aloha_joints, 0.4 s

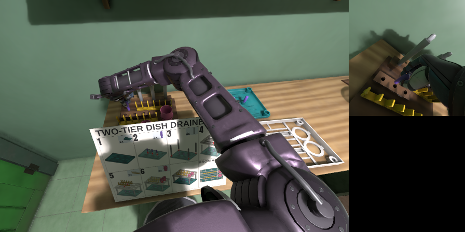R joints 96 9 -116 74 -117 68 -81, 619 -8 110, 1 0 -100, 93 -38 1, 8, tips 12 26 104, 21 47 105, 6 48 105, -8 35 48, -18 34 43. Torso joints 710. Base. Camera 120 -33 564, 56 -27 -78, -43 -90 0
[1.677, 0.156, -2.028, 1.291, -2.040, 1.187, -1.413, 0.11, 0.012, 0.026, 0.104, 0.021, 0.047, 0.105, 0.006, 0.048, 0.105, -0.008, 0.035, 0.048, -0.018, 0.034, 0.043, 0.710, 0.000, 0.000, 0.000]

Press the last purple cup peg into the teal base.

[1.799, 0.486, -2.067, 1.670, -2.094, 1.201, -1.384, 0.00, 0.015, 0.044, 0.098, 0.018, 0.036, 0.101, 0.005, 0.042, 0.102, -0.009, 0.036, 0.047, -0.018, 0.035, 0.043, 0.710, 0.000, 0.000, 0.000]
